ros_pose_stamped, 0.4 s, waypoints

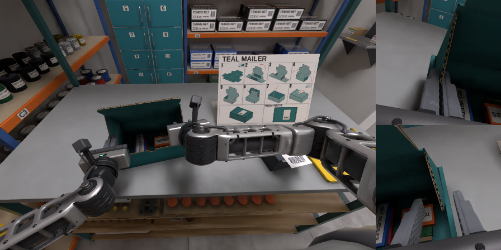R 467 -97 148, 85 -2 -52, -2 -100 0, 40. L 486 132 123, 97 -1 -23, -1 -100 0, 2. Base. Head -15 45. Camera 118 -21 500, 68 -18 -71, -26 -97 0
right_pose: {position: {x: 0.4673, y: -0.0965, z: 0.1479}, orientation: {x: 0.872, y: -0.009, z: 0.490, w: 0.006}}
right_gripper: {position: 0.0399}
left_pose: {position: {x: 0.4857, y: 0.1317, z: 0.1228}, orientation: {x: 0.784, y: -0.006, z: 0.621, w: 0.004}}
left_gripper: {position: 0.0020}
base: {forward: 0.0000, left: 0.0000, turn_left: 0.000}
head: {pan: -0.260, tilt: 0.784}

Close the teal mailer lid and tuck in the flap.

right_pose: {position: {x: 0.4605, y: -0.1273, z: 0.2124}, orientation: {x: 0.904, y: 0.253, z: 0.331, w: 0.096}}
left_pose: {position: {x: 0.4859, y: 0.1316, z: 0.1221}, orientation: {x: 0.785, y: -0.007, z: 0.620, w: 0.004}}
left_gripper: {position: 0.0000}
base: {forward: 0.0000, left: -0.0001, turn_left: 0.000}
